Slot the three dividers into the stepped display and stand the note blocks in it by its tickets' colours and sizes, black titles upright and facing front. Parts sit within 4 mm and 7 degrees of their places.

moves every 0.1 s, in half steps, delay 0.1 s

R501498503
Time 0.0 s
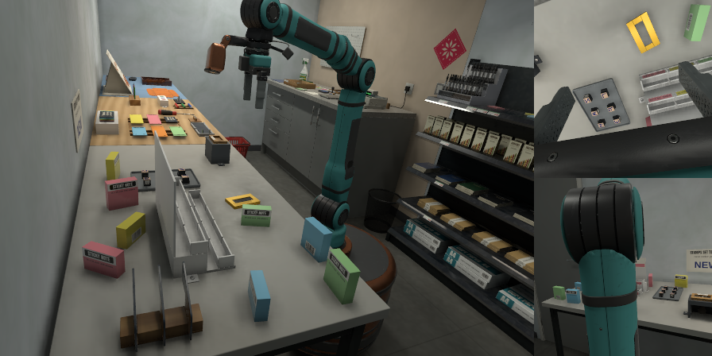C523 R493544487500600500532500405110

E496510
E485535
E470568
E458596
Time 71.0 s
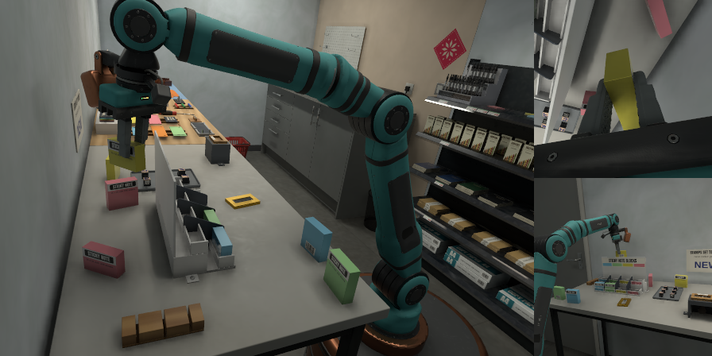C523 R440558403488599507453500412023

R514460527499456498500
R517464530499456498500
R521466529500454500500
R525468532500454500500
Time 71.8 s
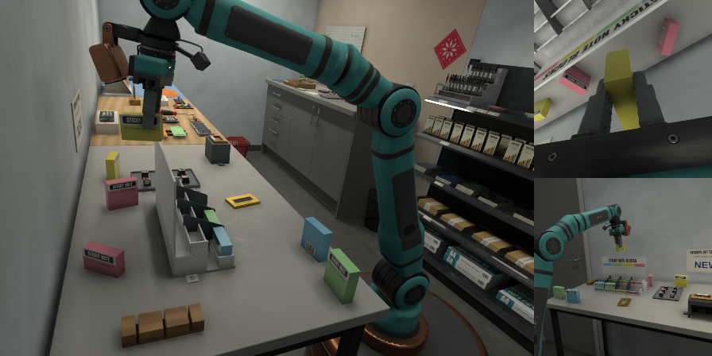C523 R446546413488599499508500400023

R541488537500454498500
R540496538500454498500
R541500538501454498500
R540504539500454500500
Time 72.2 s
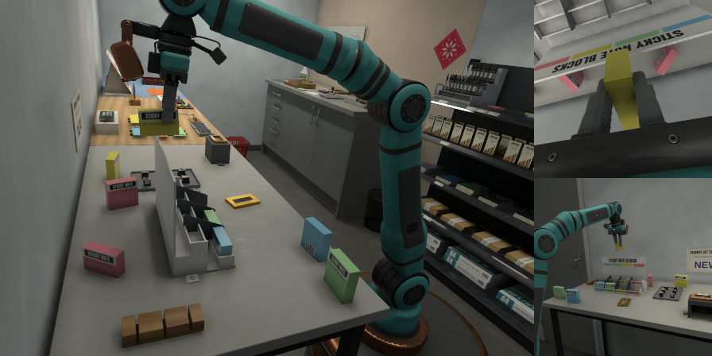C523 R453545420490599496537500407023

R541508540500454500500
R540514539501454498500
R539520538501454498500
R536526538501456498500
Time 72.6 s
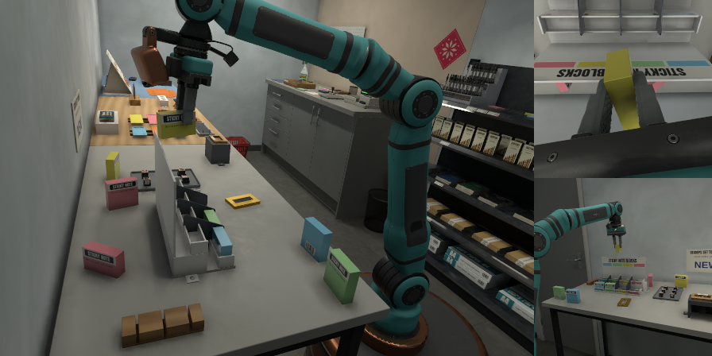C523 R460546426492599494562500421023

R534530539501456499500
R530536537501454499500
R528540537502454499500
R525544534502454499500
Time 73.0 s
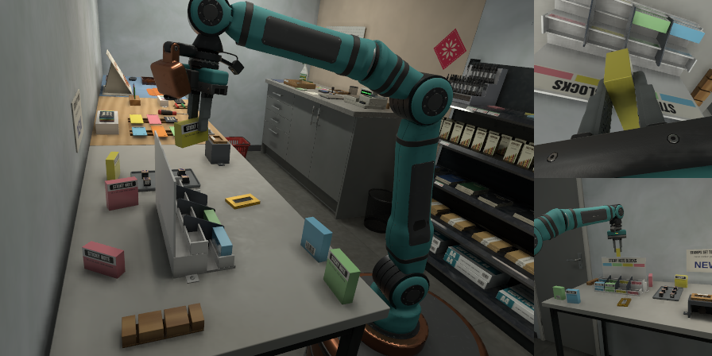C523 R466552433495600493581500442023

R522546531502454499500
R519548528502454499500
R514552527500454500500
R512554523500454500500
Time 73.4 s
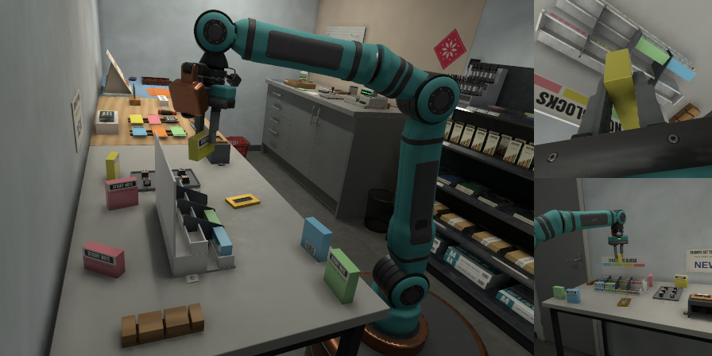C523 R469561439497600492595500467023

R507554519502454499500
R505554515502454500500
R502554514502454500500
R500554510502454500500
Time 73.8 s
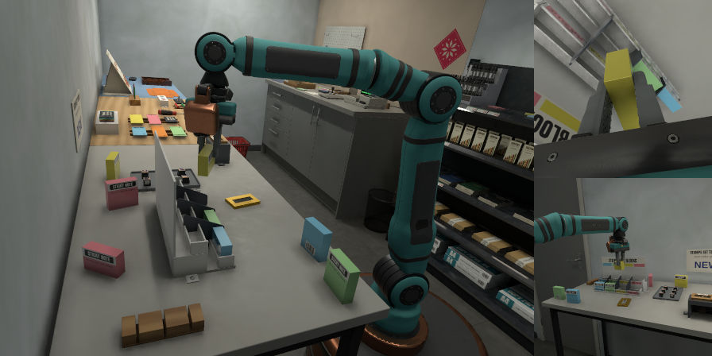C523 R470571443500600493600500496023

R498554506502454502500
R496554504502456500500
R494546501502460500500
R494538499500468500500
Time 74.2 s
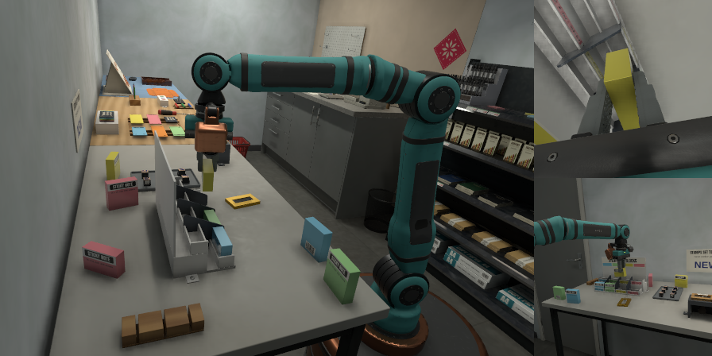C523 R470581444502600494597500524023

R494522498500480500500
hold
hold
hold
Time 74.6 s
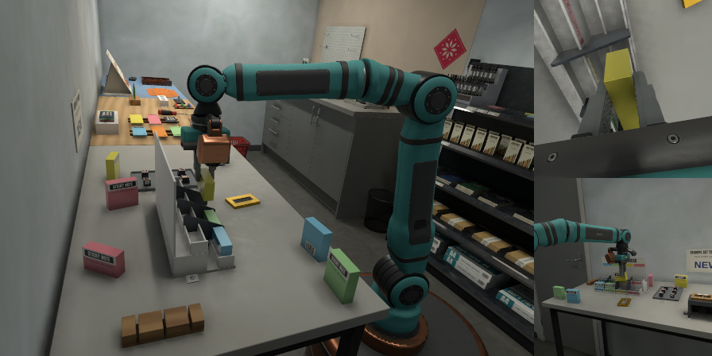C523 R468587444503600495592500538023

R503506499
R503516499
R503520499499498502500
R503516497
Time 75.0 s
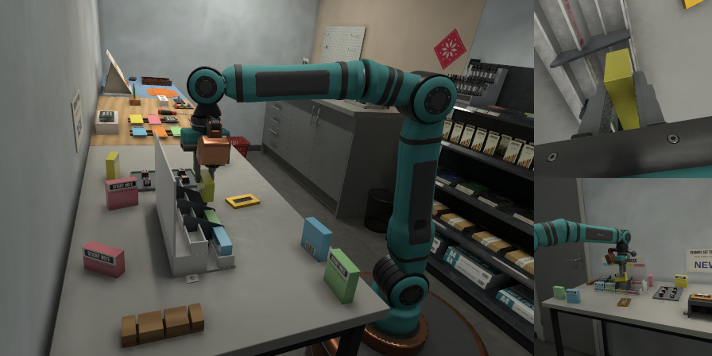C523 R468588444503600495592499538023

R503510497
R503512499498500499500
R500524504489502495500
R499540508480502491500
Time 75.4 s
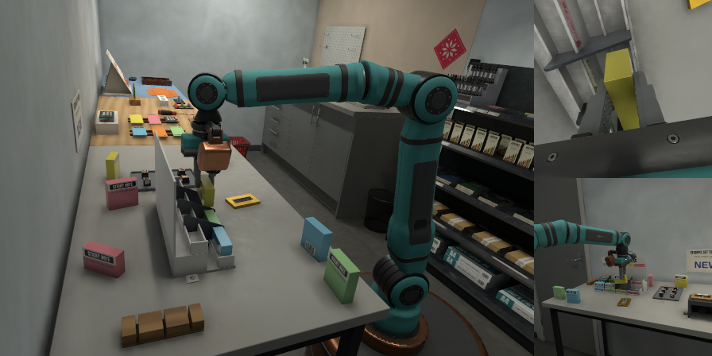C523 R469591444502600494592500539023

R499552508480502491500
R500554504
R502546501
R503536499
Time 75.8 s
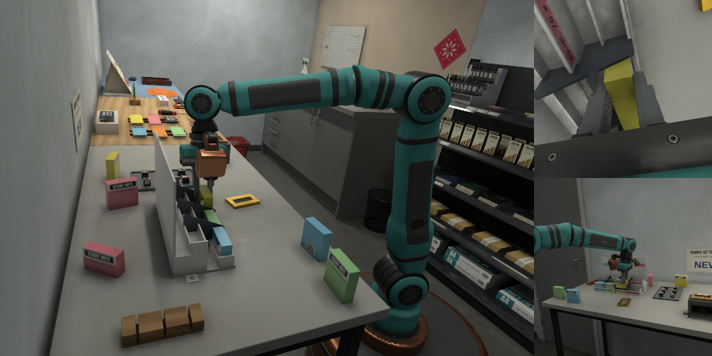C523 R468600445507598484592500538023

R503524499
R503516499
R503508499
hold
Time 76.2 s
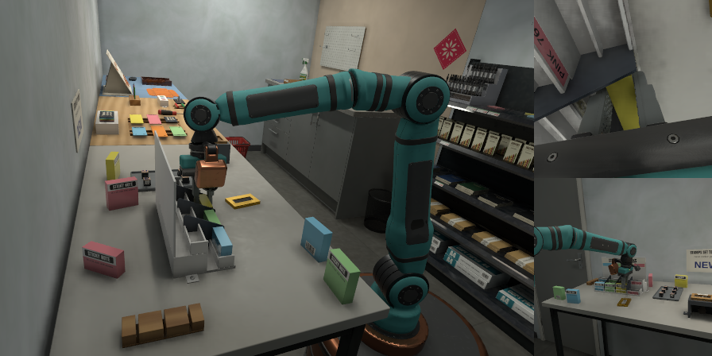C523 R468606445507598484592500538023

hold
hold
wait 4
R503498499500500500513
hold
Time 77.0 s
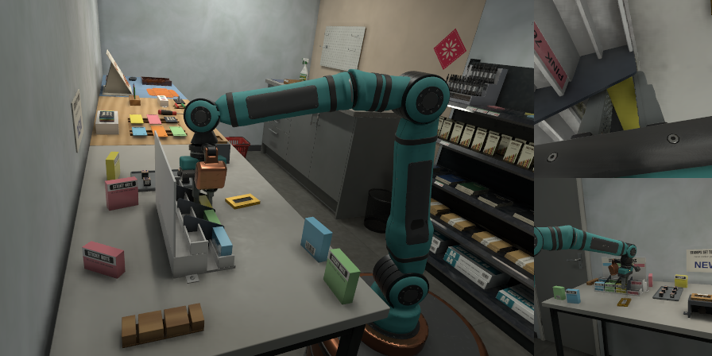C523 R468606445507598484592500538025

hold
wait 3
R500476500
R499454502500504500500
R499432502500518500500
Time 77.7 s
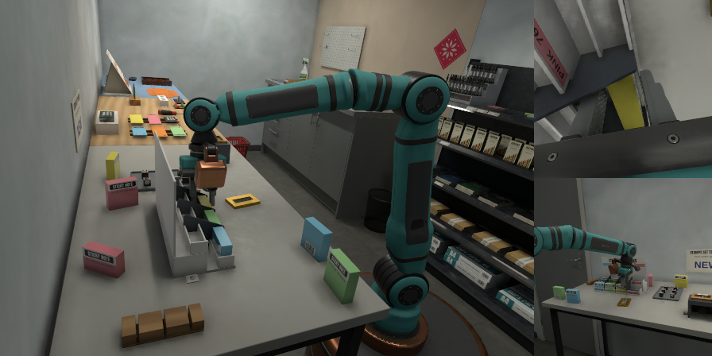C523 R468604445507598484592500538036

R501424498500532500500
R498420493500542500500
R498418487500544500510
R496420481500546500500
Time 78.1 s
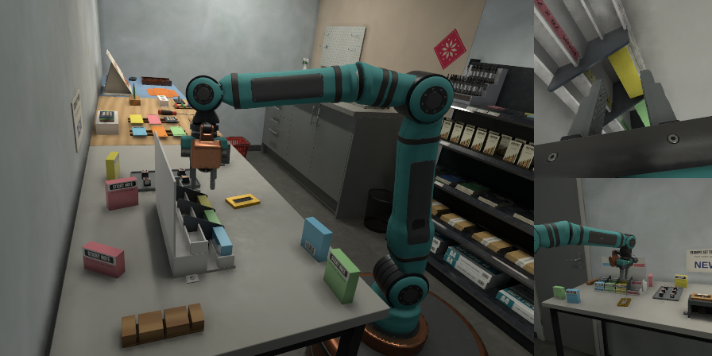C523 R467591444504598483598500519036

R496420473500546500500
R495424467500546500500
R493424462500546500500
R490428457500546502500
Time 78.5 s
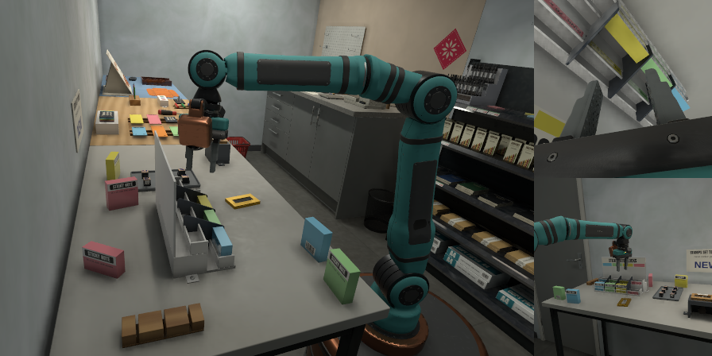C523 R466578440499598483600499491046

R486430451500546502500
R482432451500546500500
R479434448500546500500
R477440447500546500500
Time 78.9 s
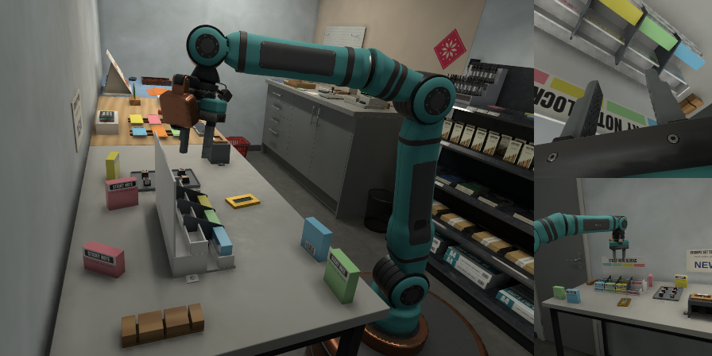C523 R463565431494599484593500463046

R474446446498546501500
R470456444498546501500
R469464444498546501500
R467476442501546502500
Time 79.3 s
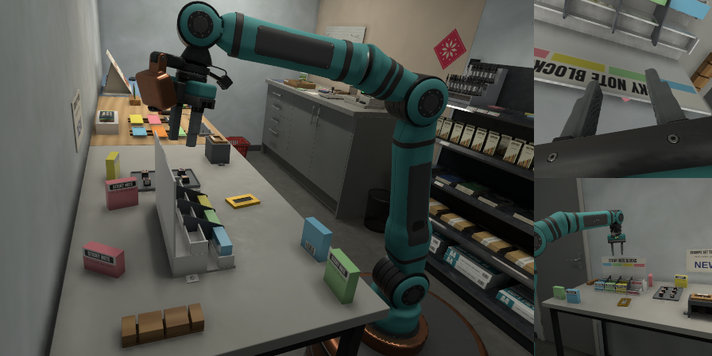C523 R458556421490598486578500438046

R468486441500546500500
R466500440500546500500
R466514438500546500500
R467526437499546502500
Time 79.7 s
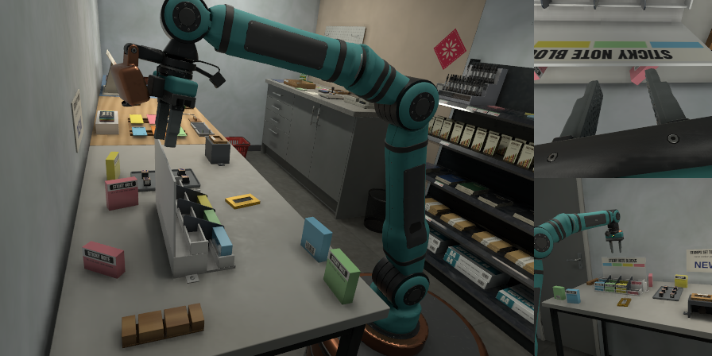C523 R452555411486599490557500418046

R469538437499544502500
R470550438499544502500
R470560440500546500500
R472570440500546500500
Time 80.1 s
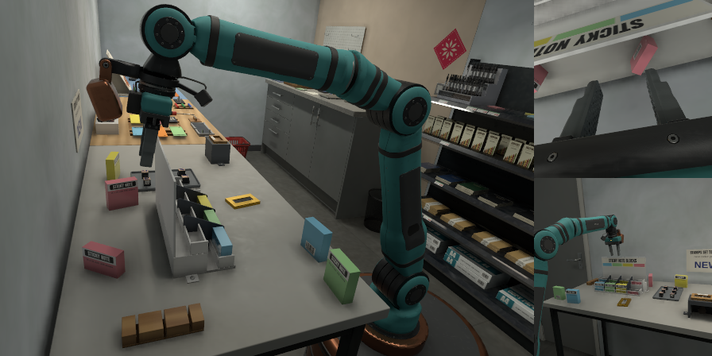C523 R446562399484598494532500405046

R473576444500546500500
R475582447500546500500
R477586452500546500500
R481592458500546500500
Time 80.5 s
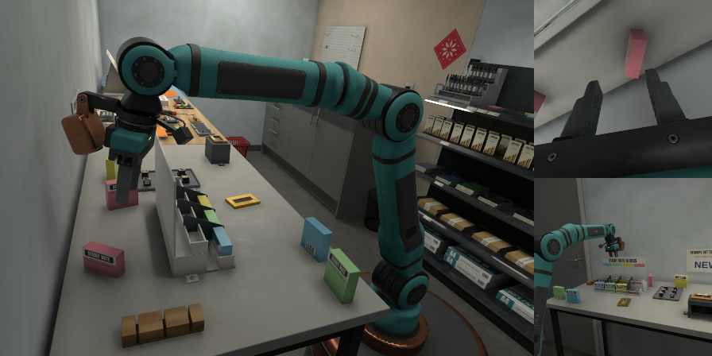C523 R440577389483599499504500400046

R486594466500544502500
R492590478500538502500
R496580488500530500500
R500550498500518500500
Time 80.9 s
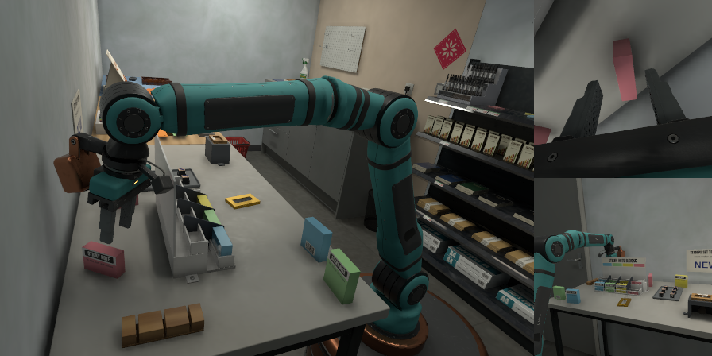C523 R438594383483598504478500402046

R500524500
hold
hold
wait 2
R501496504
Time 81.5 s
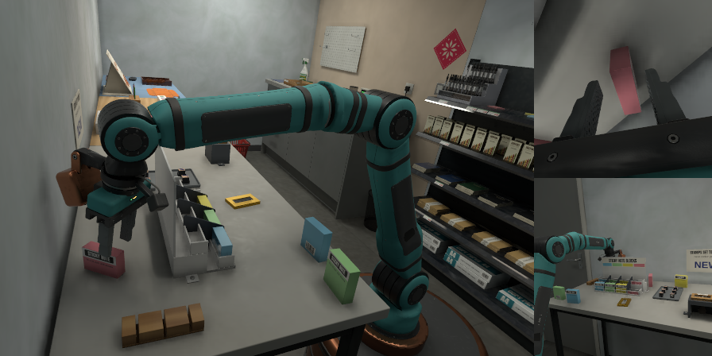C523 R438599383483598505473500404046

hold
hold
hold
R501516502
R499534502
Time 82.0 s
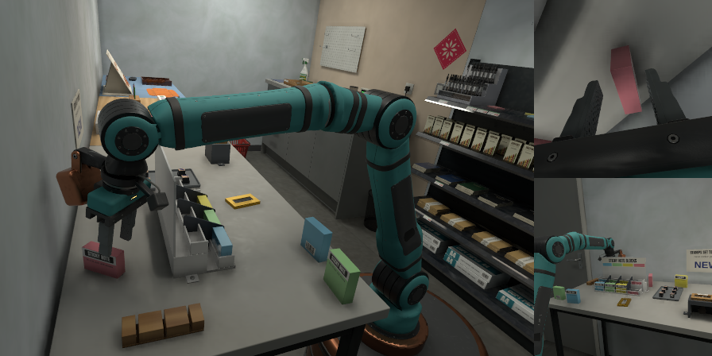C523 R438599383483598505473500404046

R497544503
R497536503
R499522502
R501510502
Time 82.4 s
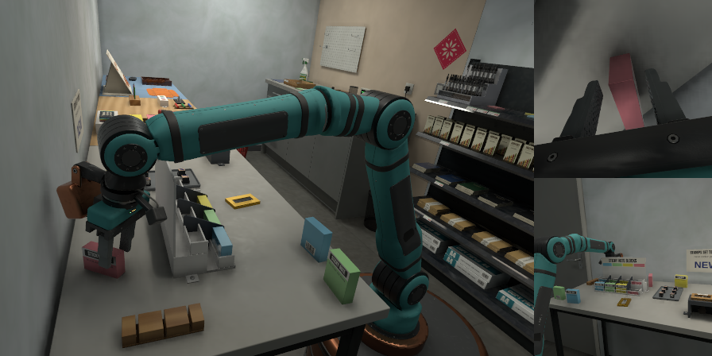C523 R437606383484599505473500404046

hold
hold
R502498501500500500473
hold
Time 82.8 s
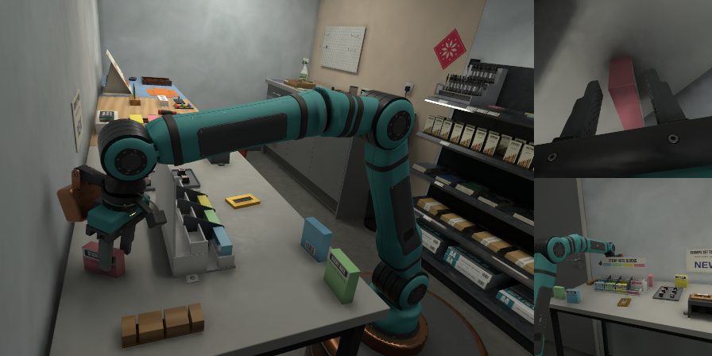C523 R437607383484599505473500404046

hold
R501496502
hold
R501496502498500501495
hold
